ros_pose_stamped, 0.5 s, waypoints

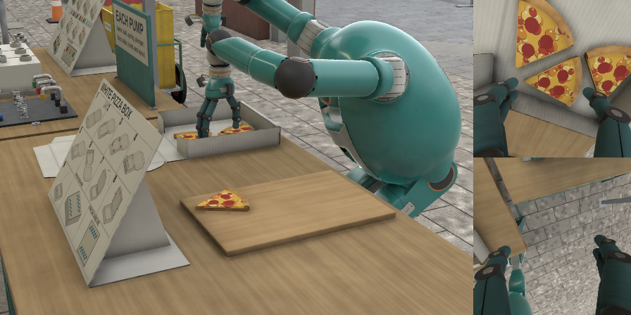R 438 -307 171, -1 -28 -96, -6 -96 28, 126, tips 0 -75 145, 12 73 147, -12 74 147. L 503 86 55, 0 -1 -100, -87 -49 0, 104, tips 0 59 148, 12 -61 148, -12 -63 149. Base. Camera 907 1736 647, -24 -90 -37, -96 26 0
right_pose: {position: {x: 0.4384, y: -0.3073, z: 0.1707}, orientation: {x: 0.990, y: -0.028, z: 0.000, w: 0.141}}
right_gripper: {position: 0.1261}
right_thumb: {thumb_x: 0.0000, thumb_y: -0.0751, thumb_z: 0.1452}
right_index: {index_x: 0.0115, index_y: 0.0734, index_z: 0.1470}
right_middle: {middle_x: -0.0115, middle_y: 0.0740, middle_z: 0.1470}
left_pose: {position: {x: 0.5030, y: 0.0857, z: 0.0555}, orientation: {x: 0.863, y: -0.505, z: 0.003, w: 0.001}}
left_gripper: {position: 0.1037}
left_thumb: {thumb_x: 0.0000, thumb_y: 0.0587, thumb_z: 0.1475}
left_index: {index_x: 0.0115, index_y: -0.0607, index_z: 0.1479}
left_middle: {middle_x: -0.0115, middle_y: -0.0635, middle_z: 0.1485}
base: {forward: 0.0000, left: 0.0000, turn_left: 0.000}

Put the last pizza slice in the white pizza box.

right_pose: {position: {x: 0.4382, y: -0.3075, z: 0.1708}, orientation: {x: 0.990, y: -0.028, z: 0.000, w: 0.141}}
right_gripper: {position: 0.1258}
right_index: {index_x: 0.0115, index_y: 0.0735, index_z: 0.1469}
right_middle: {middle_x: -0.0115, middle_y: 0.0732, middle_z: 0.1471}
left_pose: {position: {x: 0.5185, y: 0.1535, z: 0.1057}, orientation: {x: 0.849, y: -0.529, z: 0.004, w: 0.001}}
left_gripper: {position: 0.1162}
left_thumb: {thumb_x: 0.0000, thumb_y: 0.0673, thumb_z: 0.1456}
left_index: {index_x: 0.0115, index_y: -0.0662, index_z: 0.1467}
left_middle: {middle_x: -0.0115, middle_y: -0.0658, middle_z: 0.1466}
base: {forward: -0.0001, left: -0.0002, turn_left: 0.000}
